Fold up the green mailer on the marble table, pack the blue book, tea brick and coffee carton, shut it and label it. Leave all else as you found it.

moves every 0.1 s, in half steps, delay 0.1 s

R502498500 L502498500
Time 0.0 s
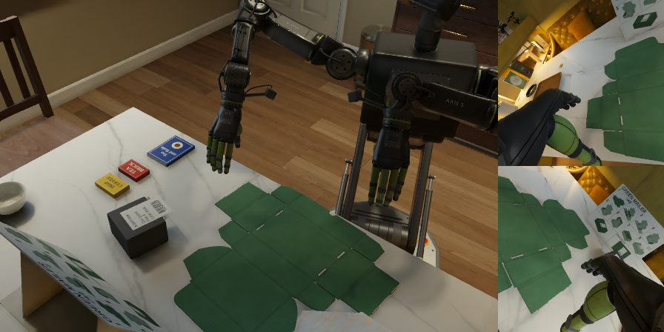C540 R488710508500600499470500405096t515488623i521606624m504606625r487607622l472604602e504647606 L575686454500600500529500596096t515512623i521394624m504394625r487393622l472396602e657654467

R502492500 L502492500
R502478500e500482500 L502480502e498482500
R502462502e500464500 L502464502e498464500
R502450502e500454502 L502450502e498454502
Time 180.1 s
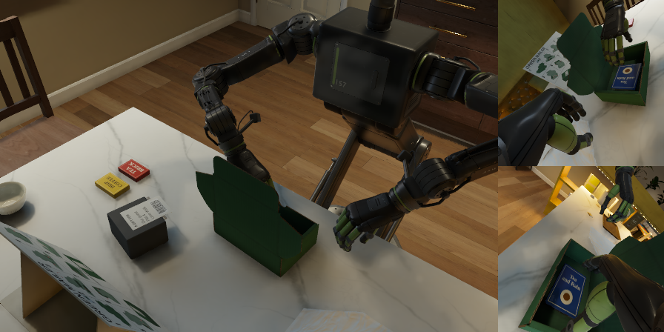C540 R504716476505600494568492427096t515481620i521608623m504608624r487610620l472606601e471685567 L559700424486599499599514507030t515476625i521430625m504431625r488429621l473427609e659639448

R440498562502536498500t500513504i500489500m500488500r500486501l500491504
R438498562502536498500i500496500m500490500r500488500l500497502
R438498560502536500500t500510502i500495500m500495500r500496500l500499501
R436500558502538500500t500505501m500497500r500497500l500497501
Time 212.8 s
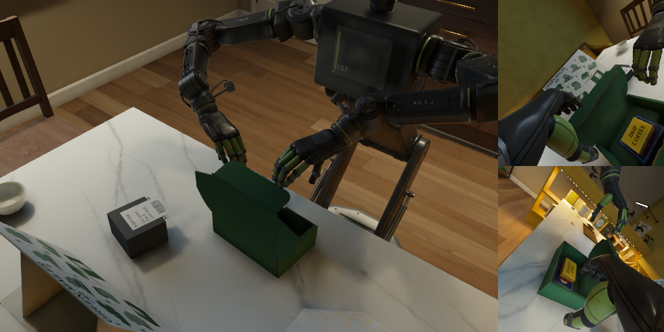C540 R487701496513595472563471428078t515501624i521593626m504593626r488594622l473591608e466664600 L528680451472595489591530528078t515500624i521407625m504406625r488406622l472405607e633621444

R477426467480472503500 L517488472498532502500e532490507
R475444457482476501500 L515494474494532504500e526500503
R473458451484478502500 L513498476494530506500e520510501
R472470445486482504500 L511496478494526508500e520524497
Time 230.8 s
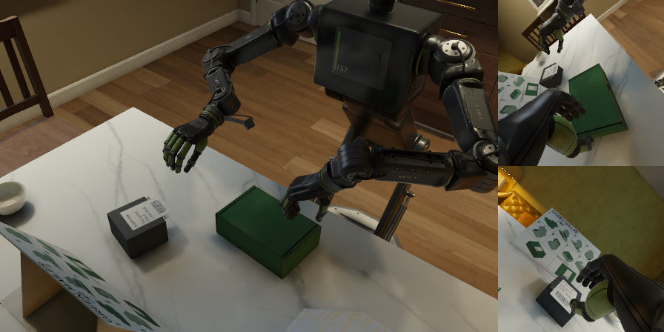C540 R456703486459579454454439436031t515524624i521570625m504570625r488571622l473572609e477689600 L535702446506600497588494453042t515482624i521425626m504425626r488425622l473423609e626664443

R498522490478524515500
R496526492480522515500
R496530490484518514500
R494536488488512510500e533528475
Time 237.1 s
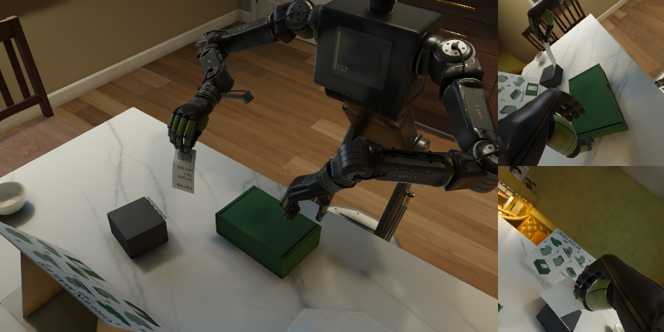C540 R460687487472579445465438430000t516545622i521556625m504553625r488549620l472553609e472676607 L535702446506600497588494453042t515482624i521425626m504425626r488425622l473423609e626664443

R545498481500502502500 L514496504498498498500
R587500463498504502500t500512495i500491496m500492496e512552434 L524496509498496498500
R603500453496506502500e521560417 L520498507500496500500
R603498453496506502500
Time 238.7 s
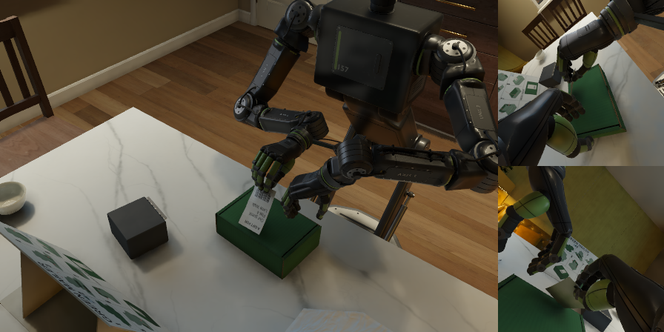C540 R512704468454573450451432445000t516543623i521556624m504552624r488549620l472553609e502708565 L534703448507600497589493455042t515482624i521425626m504425626r488425622l473423609e626664443

R517532523 L395516531
R517534521t500511496i499493497l500499500e505510520 L401516529e403498521
R515536518t500512496e503508518 L431514522
R514536516e505508518 L464516515
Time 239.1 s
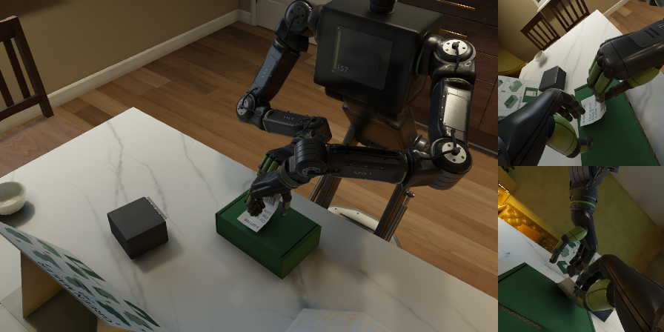C540 R515711472454573450451432445000t515543623i521555624m504551624r488549620l472553609e504711570 L513707453507600497589492455042t515482624i521425626m504425626r488425622l473423609e606665446

R510526510t500513495i500493497 L486534512
R506514504i500492497 L498548510
R504506502t500513495i500491497m501492496 L502534506
Rt500514494
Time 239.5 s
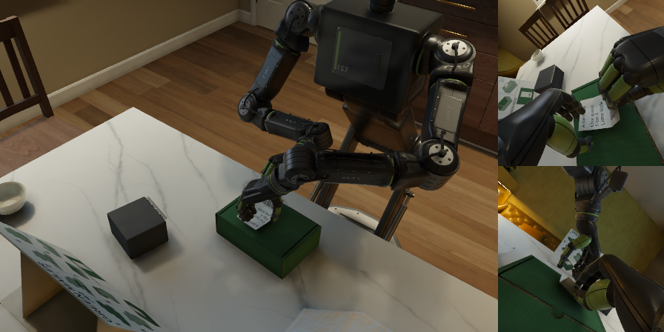C540 R517717474454573450451432445000t515543623i521555624m504552624r488549620l472552609e506713573 L510715455507600497589492455042t515482624i521425626m504425626r488425622l473423609e601668449

R500498502
hold
hold
hold
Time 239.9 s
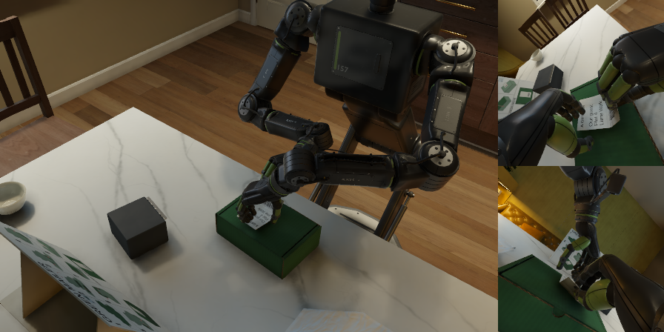C540 R517717474454573450451432445000t516543623i521555624m505551625r488550620l472552609e506713573 L510715455507600497589493455042t515482624i521425626m504425626r488425622l473423609e601668449

L500498502
R498498502 L500496502
hold
hold
L500498502
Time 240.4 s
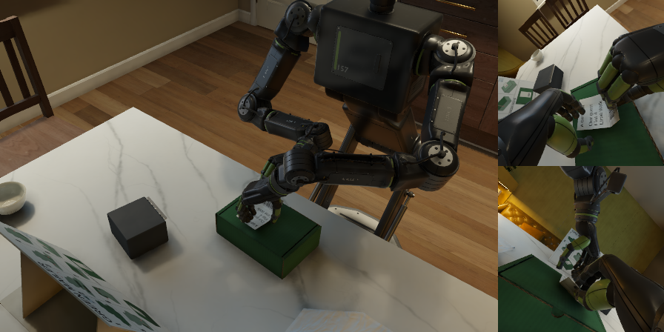C540 R517717474454573450451432445000t516543623i521555624m505551625r488550620l472552609e505713573 L509715455507600497589493455042t515482624i521425626m504425626r488425622l473423609e601668449

hold
R500498500498498500500
R500498500498494500500
R500498500500490500500t499514494i499491496r501498499
R498498500500490500500r500499500
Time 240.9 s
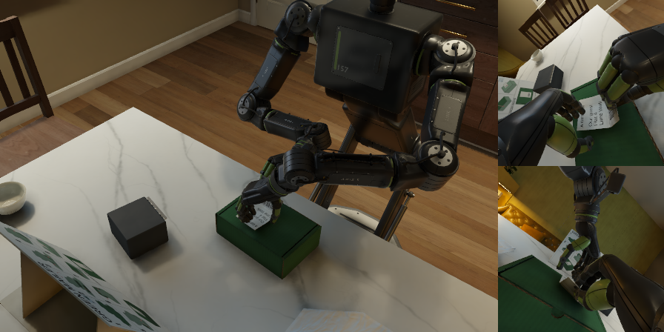C540 R517717474455573448452432444000t516543623i521555624m505551624r488550620l472552609e505712574 L509715455507600497589493455042t515482624i521425626m504425626r488425622l473423609e601668449

R496498500500490500500
R498500500500490500500
R500500500500492500500
hold
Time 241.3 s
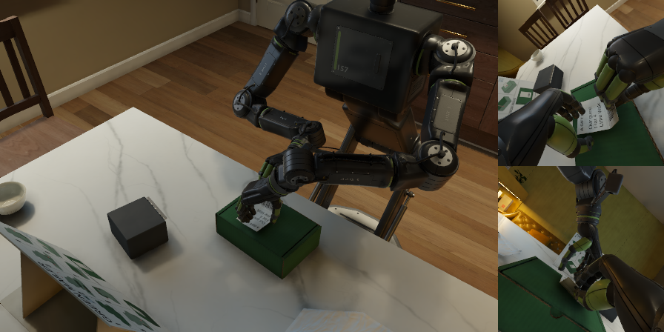C540 R516717473459573445457432441000t515543623i520555624m505551624r487549621l472552609e501711576 L509715456507600497589493455042t515482624i521425626m504425626r488425622l473423609e601668449

hold
L502508502
R500498502 L502518502
L502522502
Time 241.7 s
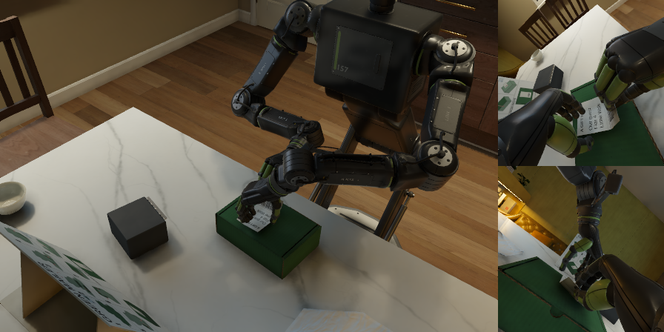C540 R516717473460573445458432440000t515543623i520555624m505551624r487549621l472552609e500710577 L509716456507600497589493455042t515482624i521425626m504425626r488425622l473423609e601669449

L502520502
L502512502
Rm500493497r501498499 L502506500
R500498500
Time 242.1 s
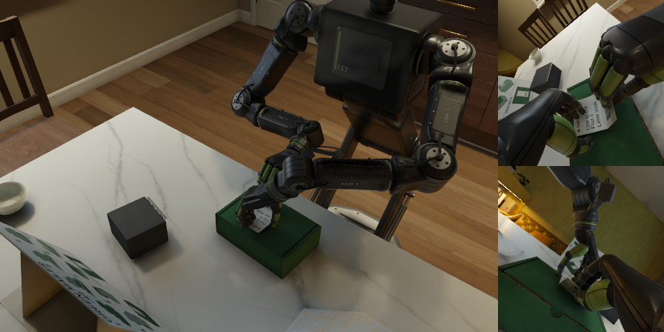C540 R516717473460573445458432440000t515543623i520554624m505551625r487549621l472552609e500710577 L509720456506600497589493455041t515482624i521425626m504426625r488425622l473423609e601671450

Lm500498501
hold
L504508500m500497501
L504510500
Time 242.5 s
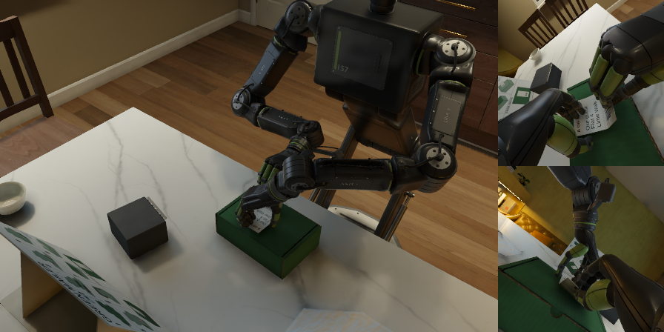C540 R516717473460573445458432440000t515543623i520554624m504551625r488549620l472552609e500710577 L509720456506600497589493455041t515482624i521425625m504426625r488425622l473423609e601671450

L504512500i500499500m500496501
L504512500
Ri500493497m500492496r500501500 L502512500
Lm500495502
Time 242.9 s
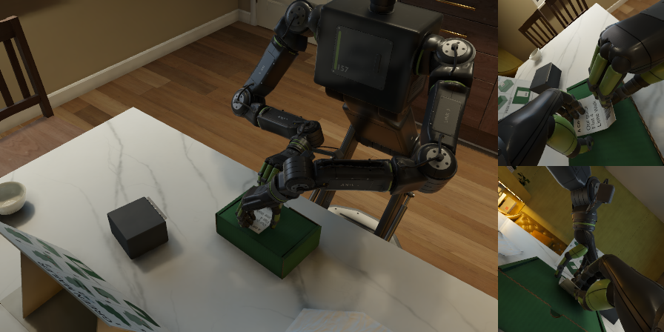C540 R516717473460573445458432440000t515543623i520554624m504552625r488547620l472552609e500710576 L509720456505600497589494455041t515482624i521425625m504426624r488425622l473423609e601671450

L504512500
Lm500494502
hold
Lm500493502
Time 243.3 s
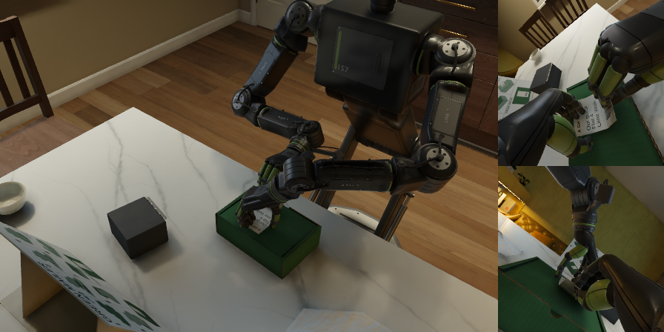C540 R516717473460573445458432440000t515543623i521554624m503552625r488549620l472552609e500710576 L509720456505600497589494455041t515482624i521425625m504427624r488425622l473423609e601671450

hold
Lm500493503
Rt499510496i500495498m501494497 Lm500492503
R500498502t500504499i500498499m500498499 L504514500
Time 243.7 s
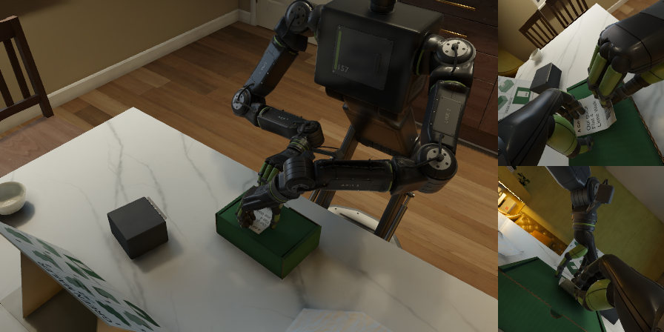C540 R516717473460573445458432440000t515543623i521554624m503552625r488549620l472552609e500710576 L509720456505600497589494455041t515482624i521425625m504427624r488425622l473423609e601671450

Rt500499500i500501500m500501500r500501500l500501500
Rt500497500i500504500m500503500r500504500l500504500 Li500498500m500491503
Rt500495500i500506501m500505500r500506500l500505500
Rt500487500i500512501m500512499r500514501l500512500
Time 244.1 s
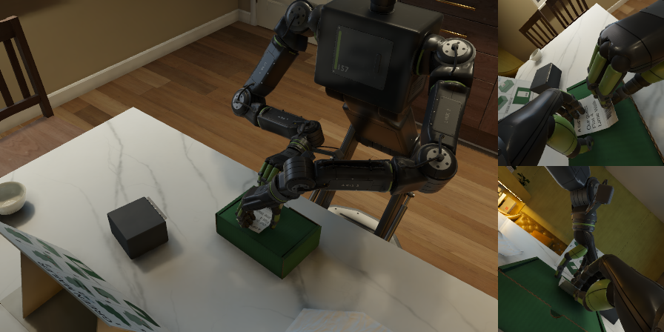C540 R516717473460573445458432440000t515541624i521555624m503553625r488550620l472553609e500710576 L509720456505600497589494455041t515482624i521425625m504426625r488425622l473423609e601671450

Rt499485500i500508501m500512500 Li499499501m500491503
Rt499485500r499510501 L502514500
Rt499489500r499505501l500506500
hold
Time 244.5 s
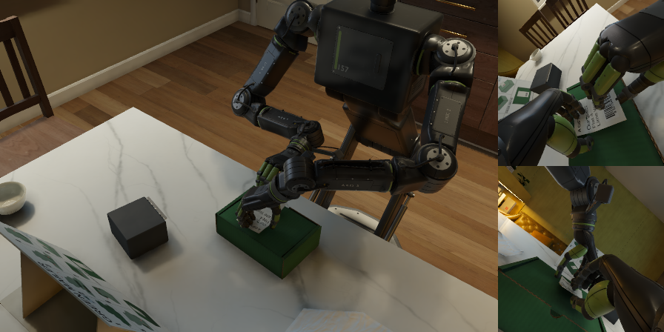C540 R516717473460573445458432440023t516527624i521565625m503565625r488563621l472565609e500710576 L509720456505600497589494455041t515482624i521425626m504426625r488425622l473423609e601671450

Rt498496500 Lm499490502
Rr500501500
Rt498499500
R502496502t499503500i500501500
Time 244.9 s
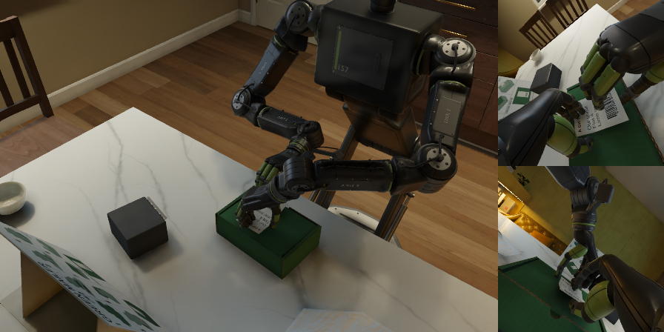C540 R516717473460573445458432440029t515522624i521565625m503566625r487566622l472568609e500710576 L509720456505600497589494455042t515482624i521425626m504425625r488425622l473423609e601671450

Rt500505500 Li500499500
Rt501505500
hold
hold
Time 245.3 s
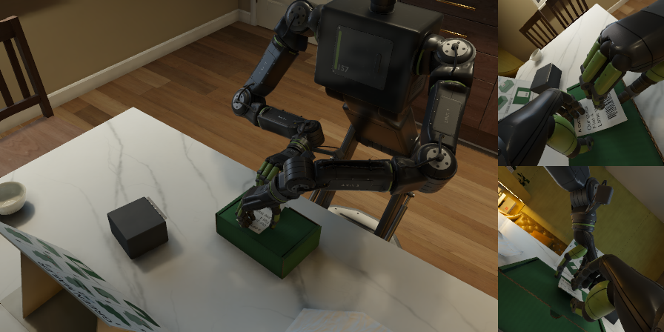C540 R516717473460573445458432440026t515526624i521566625m503566625r487567622l472569609e500710576 L509720456505600497589494455042t515482624i521425626m504425625r488425622l473423609e601671450

R500496500
L504514500m500491503
R498498502
hold
